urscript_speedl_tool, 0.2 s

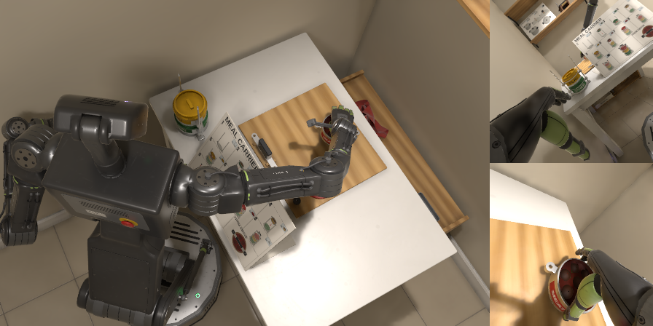R 368 1591 810, 0 100 0, 22 0 97, 96, tips -1 -4 122, 24 126 113, 1 115 121, -18 113 117, -35 118 92. L -459 1506 724, 35 93 13, -86 37 -35, 96, tips 15 12 123, 21 -106 124, 4 -106 125, -13 -107 122, -28 -104 102. Base. Camera 1650, 4 92 39, 100 -4 0

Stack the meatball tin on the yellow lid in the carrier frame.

speedl(in_tool([-0.003, -0.003, -0.115, 0.01, 0.01, -0.01]), a=5) # right
rq_move(5) # right
set_thumb([0.000, 0.000, 0.000]) # right
set_index([0.000, 0.000, 0.000]) # right
set_middle([0.000, 0.000, 0.000]) # right
set_ring([0.000, 0.000, 0.000]) # right
set_little([0.000, 0.000, 0.000]) # right
speedl(in_tool([0.000, 0.002, -0.001, 0.00, 0.00, 0.00]), a=5) # left
rq_move(0) # left
set_thumb([0.000, 0.000, 0.000]) # left
set_index([0.000, 0.000, 0.000]) # left
set_middle([0.000, 0.000, 0.000]) # left
set_ring([0.000, 0.000, 0.000]) # left
set_little([0.000, 0.000, 0.000]) # left
set_base([0.000, 0.000, 0.00])
